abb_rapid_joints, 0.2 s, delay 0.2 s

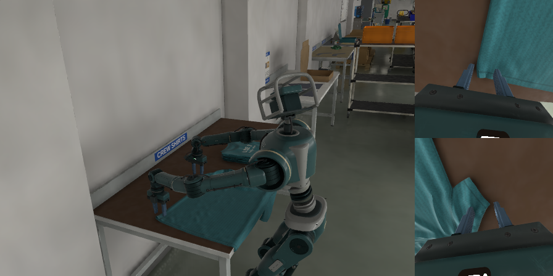R joints 75 19 -79 45 -104 84 -57, 619 -195 839, 1 1 -100, 99 -13 1, 44. L joints 78 28 -89 52 -96 80 -72, 604 249 833, 0 0 -100, -99 12 0, 44. Torso joints 379. Base. Camera -334 1490 1829, 43 -83 -37, -89 -44 -5
T_ROB_R: MoveAbsJ [75.3,18.6,-79.5,45.2,-103.8,83.8,-56.5], vmax, fine, tool0;
T_ROB_R: g_MoveTo 44.4;
T_ROB_L: MoveAbsJ [77.8,27.5,-88.5,52.0,-96.1,80.3,-71.9], vmax, fine, tool0;
T_ROB_L: g_MoveTo 44.4;
Set_torso [379.0];
Set_base [0.0,0.0,0.0];

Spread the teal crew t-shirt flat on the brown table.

T_ROB_R: MoveAbsJ [74.5,18.3,-79.7,44.2,-103.9,82.8,-57.1], vmax, fine, tool0;
T_ROB_L: MoveAbsJ [76.9,26.9,-88.7,50.8,-96.3,79.3,-72.4], vmax, fine, tool0;
Set_base [-0.2,-0.2,0.0];
